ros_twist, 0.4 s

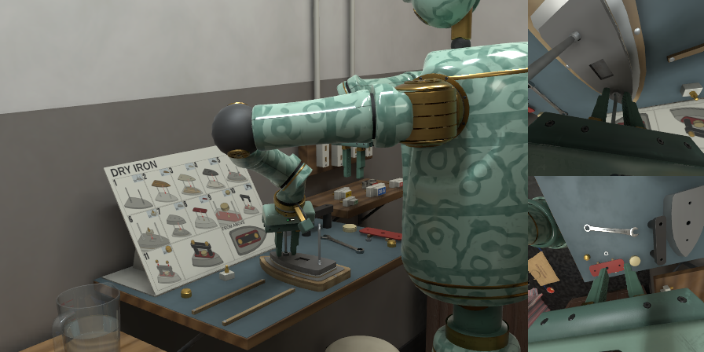R 377 -248 182, 0 1 -100, 98 -20 -1, 28. L 426 41 52, 24 -30 -92, 77 64 -1, 23. Base. Camera -249 1285 525, 49 -84 -21, -87 -50 -3

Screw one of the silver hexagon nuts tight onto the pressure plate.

right_twist: {linear: {x: 0.000, y: 0.000, z: 0.000}, angular: {x: 0.00, y: 0.00, z: 0.00}}
right_gripper: {position: 0.028}
left_twist: {linear: {x: 0.000, y: 0.000, z: 0.001}, angular: {x: 0.02, y: 0.00, z: 2.09}}
left_gripper: {position: 0.023}
cmd_vel: {linear: {x: 0.000, y: 0.000}, angular: {z: 0.000}}
